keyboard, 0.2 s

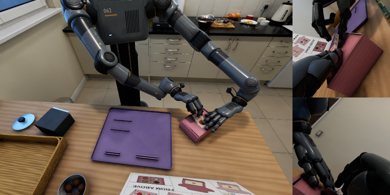R 250 534 394, 43 63 -64, 36 -77 -53, 14, tips 18 31 124, 25 62 125, 6 61 125, -13 40 66. L 369 596 367, -8 94 -33, 90 20 38, 29, tips 59 -103 74, 34 -145 94, 6 -153 102, -22 -144 97. Camera 1481, 0 73 69, 100 1 0

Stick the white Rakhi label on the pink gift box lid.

R> a1 x1 L> x15 index 0 1 1
